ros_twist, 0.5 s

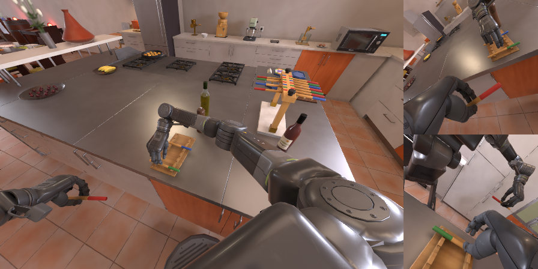R 475 -44 75, -12 15 -98, -64 74 19, 19, tips 15 30 125, 23 64 126, 7 64 126, -10 40 66, -22 39 60. L 402 239 141, 0 0 -100, -86 50 0, 7, tips 15 -36 124, 24 -58 125, 6 -58 125, -10 -43 55, -22 -42 51. Base. Head -28 45. Camera 64 -37 606, 62 -33 -71, -47 -88 0

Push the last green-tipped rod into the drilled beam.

right_twist: {linear: {x: -0.004, y: -0.003, z: -0.071}, angular: {x: 0.00, y: 0.00, z: 0.00}}
right_gripper: {position: 0.020}
right_thumb: {thumb_x: 0.000, thumb_y: 0.000, thumb_z: 0.000}
right_index: {index_x: 0.000, index_y: 0.000, index_z: 0.000}
right_middle: {middle_x: 0.000, middle_y: 0.000, middle_z: 0.000}
right_ring: {ring_x: 0.000, ring_y: 0.000, ring_z: 0.000}
right_little: {little_x: 0.000, little_y: 0.000, little_z: 0.000}
left_twist: {linear: {x: 0.000, y: 0.000, z: 0.000}, angular: {x: 0.00, y: 0.00, z: 0.00}}
left_gripper: {position: 0.000}
left_thumb: {thumb_x: 0.000, thumb_y: 0.000, thumb_z: 0.000}
left_index: {index_x: 0.000, index_y: 0.000, index_z: 0.000}
left_middle: {middle_x: 0.000, middle_y: 0.000, middle_z: 0.000}
left_ring: {ring_x: 0.000, ring_y: 0.000, ring_z: 0.000}
left_little: {little_x: 0.000, little_y: 0.000, little_z: 0.000}
cmd_vel: {linear: {x: 0.000, y: 0.000}, angular: {z: 0.000}}
head: {pan: 0.00, tilt: 0.00}
